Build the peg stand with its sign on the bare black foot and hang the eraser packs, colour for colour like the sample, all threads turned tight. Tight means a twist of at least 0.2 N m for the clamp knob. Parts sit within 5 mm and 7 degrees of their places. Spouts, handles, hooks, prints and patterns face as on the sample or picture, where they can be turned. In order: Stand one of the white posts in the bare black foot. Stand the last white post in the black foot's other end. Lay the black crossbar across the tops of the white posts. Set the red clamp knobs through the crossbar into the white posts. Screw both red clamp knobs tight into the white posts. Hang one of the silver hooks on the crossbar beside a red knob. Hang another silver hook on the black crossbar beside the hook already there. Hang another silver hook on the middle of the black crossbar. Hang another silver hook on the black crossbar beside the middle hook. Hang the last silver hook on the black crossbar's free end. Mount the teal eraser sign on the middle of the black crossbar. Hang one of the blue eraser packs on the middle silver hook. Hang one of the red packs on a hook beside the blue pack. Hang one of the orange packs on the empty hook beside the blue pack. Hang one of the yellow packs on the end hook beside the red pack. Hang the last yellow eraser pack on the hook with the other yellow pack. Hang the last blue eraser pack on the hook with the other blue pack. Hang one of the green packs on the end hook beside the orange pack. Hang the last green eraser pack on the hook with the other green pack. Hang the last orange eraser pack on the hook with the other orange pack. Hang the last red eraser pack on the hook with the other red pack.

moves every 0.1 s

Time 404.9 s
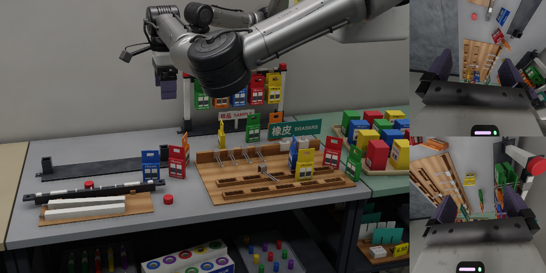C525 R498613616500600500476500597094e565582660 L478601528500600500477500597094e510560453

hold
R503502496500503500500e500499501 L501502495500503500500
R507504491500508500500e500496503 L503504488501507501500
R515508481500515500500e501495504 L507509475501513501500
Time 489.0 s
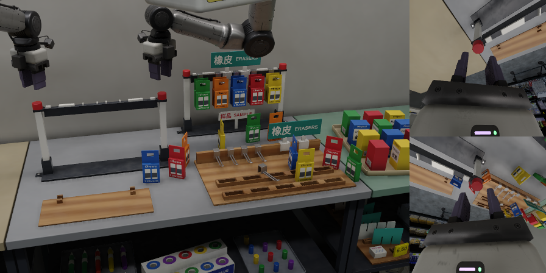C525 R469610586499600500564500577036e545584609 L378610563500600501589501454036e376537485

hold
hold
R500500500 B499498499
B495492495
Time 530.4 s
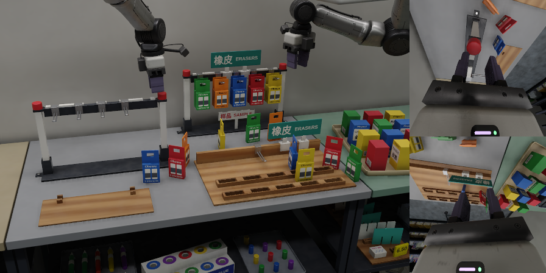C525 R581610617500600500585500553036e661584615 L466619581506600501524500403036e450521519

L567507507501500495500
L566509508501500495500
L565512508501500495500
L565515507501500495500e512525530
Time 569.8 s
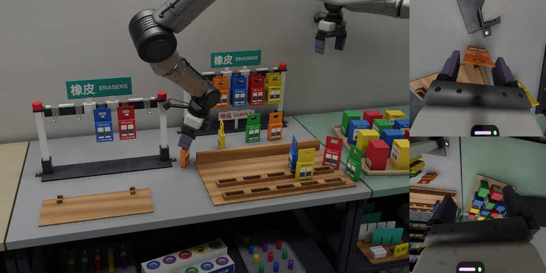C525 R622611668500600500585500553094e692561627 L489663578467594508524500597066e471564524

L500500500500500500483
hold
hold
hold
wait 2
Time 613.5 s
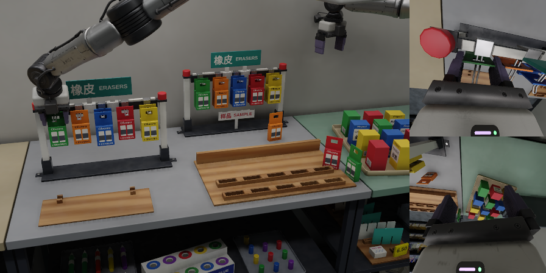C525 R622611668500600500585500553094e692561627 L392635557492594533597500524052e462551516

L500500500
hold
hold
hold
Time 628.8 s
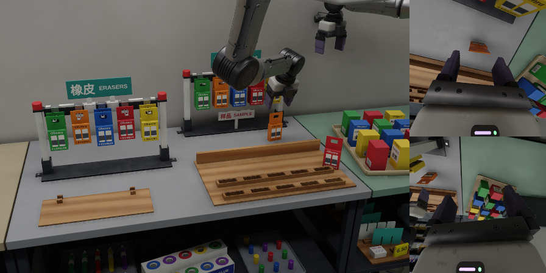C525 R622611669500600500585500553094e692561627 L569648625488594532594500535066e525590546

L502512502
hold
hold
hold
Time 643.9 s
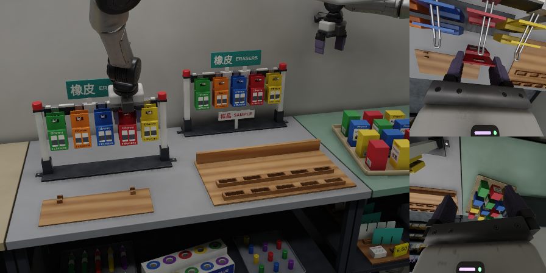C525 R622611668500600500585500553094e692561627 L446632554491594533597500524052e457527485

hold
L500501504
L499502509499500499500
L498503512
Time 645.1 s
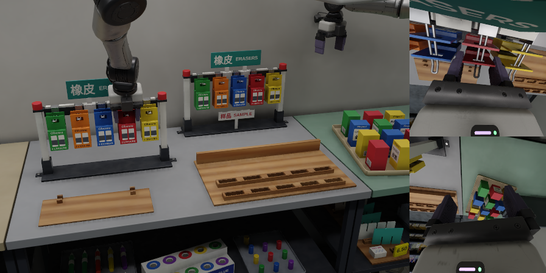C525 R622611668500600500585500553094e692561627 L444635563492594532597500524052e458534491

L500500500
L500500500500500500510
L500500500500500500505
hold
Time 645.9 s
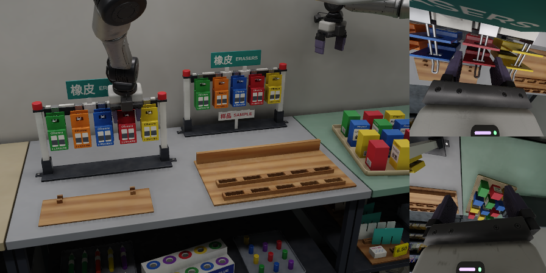C525 R622611668500600500585500553094e692561627 L444635563492594532597500524057e458534491

L501493499
L501486498
L501479496
L501474492500500500537
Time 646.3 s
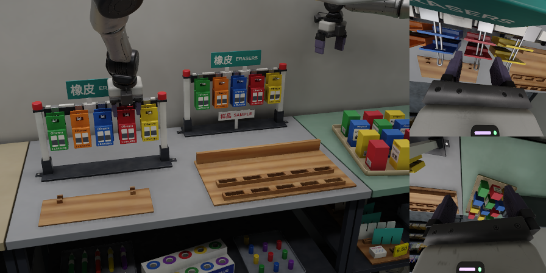C525 R622611668500600500585500553094e692561627 L444630562492594532597500524057e457530489

L504473480
L508475468
L510480461
L510485462
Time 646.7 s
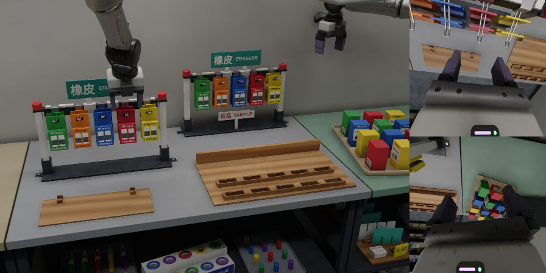C525 R622611668500600500585500553094e692561627 L448619549492594532597500524068e456516480

L508490470
L505493480
L503497491
hold
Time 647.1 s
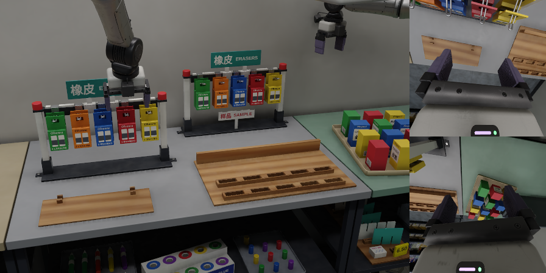C525 R622611668500600500585500553094e692561627 L449616541492594532597500524094e457508477

hold
hold
hold
hold
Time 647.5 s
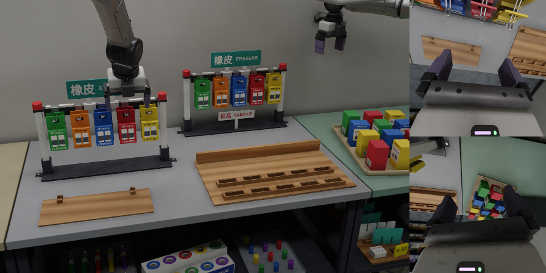C525 R622611668500600500585500553094e692561627 L450616541492594532597500524094e457508477

hold
hold
hold
hold
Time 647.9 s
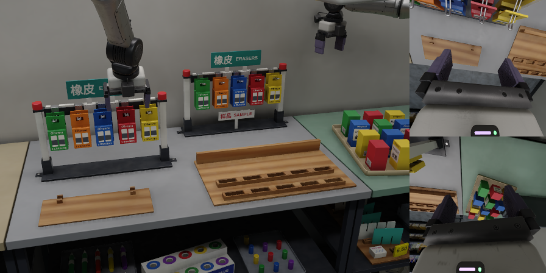C525 R622611668500600500585500553094e692561627 L450616541492594532597500524094e457508477

hold
hold
hold
hold
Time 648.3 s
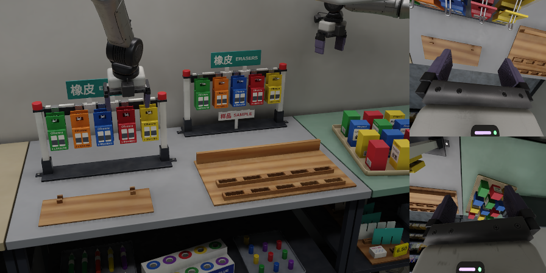C525 R622611668500600500585500553094e692561627 L450616541492594532597500524094e457508477

done
